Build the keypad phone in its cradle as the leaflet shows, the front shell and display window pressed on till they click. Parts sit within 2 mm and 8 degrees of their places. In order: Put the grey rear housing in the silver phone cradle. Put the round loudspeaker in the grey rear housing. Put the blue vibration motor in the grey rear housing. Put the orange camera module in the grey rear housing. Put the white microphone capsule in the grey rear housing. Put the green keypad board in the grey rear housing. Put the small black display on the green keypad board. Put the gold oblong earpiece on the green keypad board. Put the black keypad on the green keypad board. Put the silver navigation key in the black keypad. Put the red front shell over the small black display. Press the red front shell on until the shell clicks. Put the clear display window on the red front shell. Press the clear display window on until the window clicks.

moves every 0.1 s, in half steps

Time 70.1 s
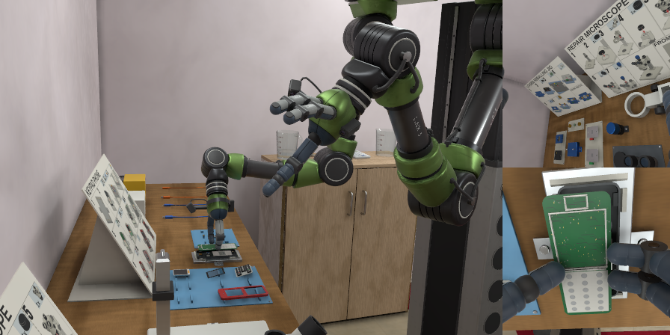C512 R481629589500600497480502598031t500475629i512523631m488523631e566574616 L512530420431537438492581557126t500575645i512426647m488426647e597560483

R500508508
hold
hold
hold
R503506500
R503512500500500503500
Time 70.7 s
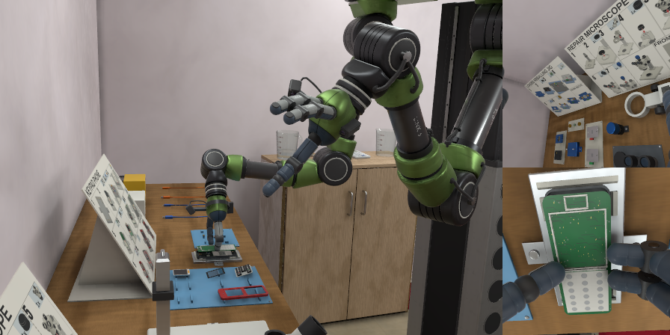C512 R481631590500600498480502598031t500475629i512523631m488523631e565574616 L512530420431537438492581557126t500575645i512426647m488426647e597560483

R503516500
R504514498
hold
R503506497
hold
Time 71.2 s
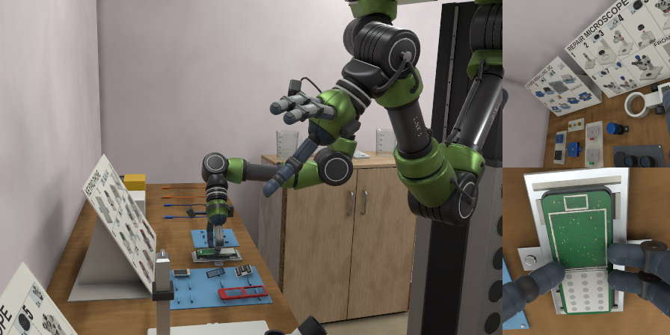C512 R481633590499600498480501598031t500475629i512523631m488523631e566574616 L512530420431537438492581557126t500575645i512426647m488426647e597560483

hold
R503500500
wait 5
Rt500502500i500499500m500499500
Rt500501500i500499500m500499500
Rt500498500i500502500m500502500
Rt500497500i500503500m500503500
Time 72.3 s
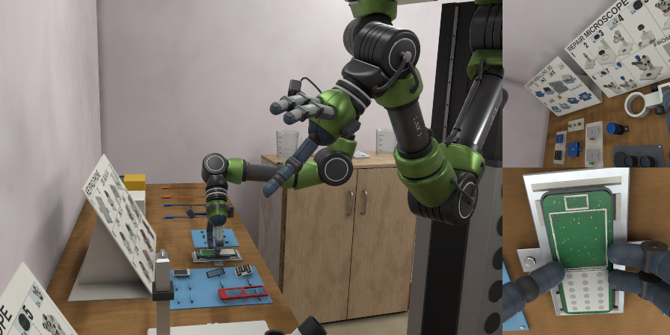C512 R481634590499600498480501598032t500475629i512524631m488524631e566574616 L512530420431537438492581557126t500575645i512426647m488426647e597560483

Rt500495500i500505500m500505500
hold
hold
R503500500
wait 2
R503496500
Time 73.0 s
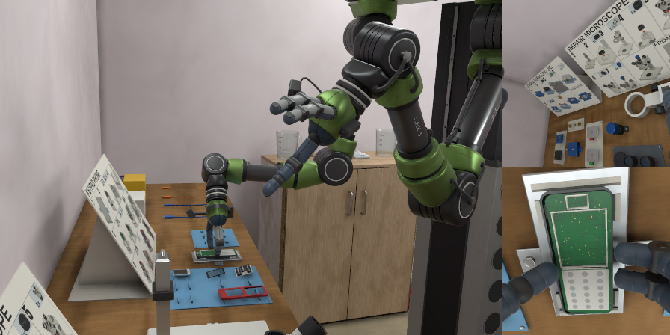C512 R481634590499600498480501598041t500470630i512529631m488528631e566574616 L512530420431537438492581557126t500575645i512426647m488426647e597560483

R503492500
R497496497499500499500
R491502497497502497500
R486504495494502497500
R486502495494502497500
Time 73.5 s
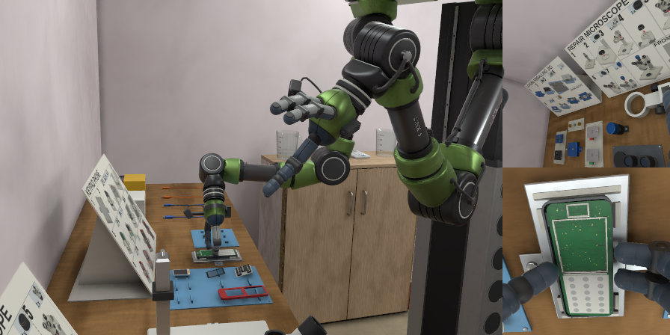C512 R479634590500600497480503598041t500470630i512529631m488528631e564574616 L513530420431537438492581557126t500575645i512426647m488426647e597560483

R490498496
hold
hold
hold
R503500497
R503500494
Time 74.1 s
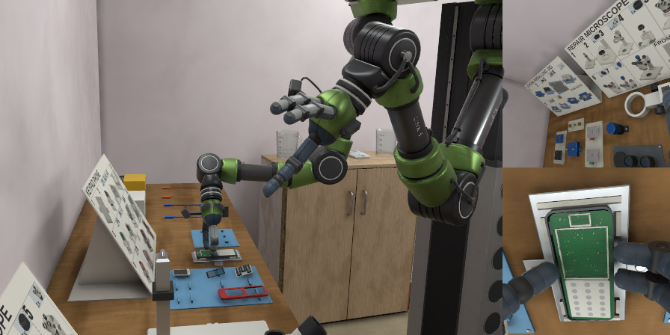C512 R478634590501600495481505598041t500470630i512529631m488528631e562574616 L513530420431537438492581557126t500575645i512426647m488426647e597560483

R504500493
R505498491
R505498491
R507498490
R505500491i500499499m500499499
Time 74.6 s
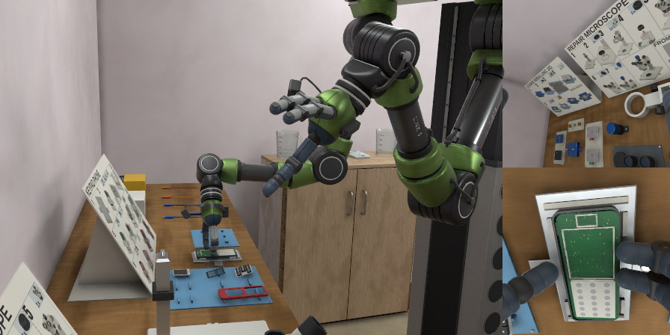C512 R478633588501600495481505598043t500470630i512531632m488531632e562574616 L512530421431537438492582557126t500575645i512426647m488426647e597560483

Ri500498499m500498499
R504500498i500497499m500497499
R503500500i500496499m500496499
Ri500495498m500495498
R503500500i500495498
Rm500495498
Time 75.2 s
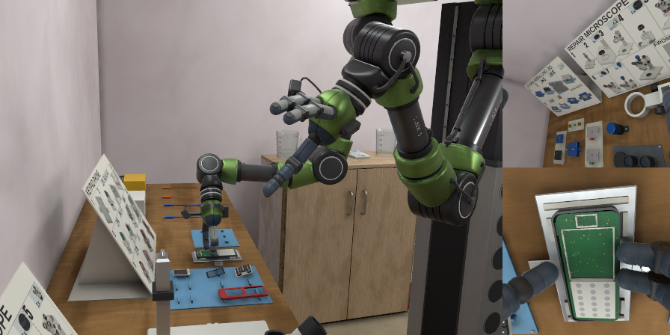C512 R478634588501600495481505598043t500470630i512530631m488530631e562574616 L512530420431537438492581557126t500575645i512426647m488426647e597560483

Ri500495499m500495499
hold
hold
R504498498
R504498501
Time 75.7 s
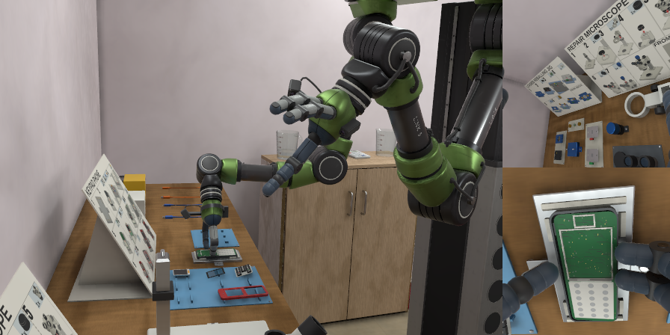C512 R478633589501600495481505598041t500470630i512529631m488529630e562574616 L512530420431537438492582557126t500575645i512426647m488426647e597560483

R503498503i500496499m500496499
Ri500496499m500496499
hold
hold
R503500500i500498499m500498500
R503502500m500499500
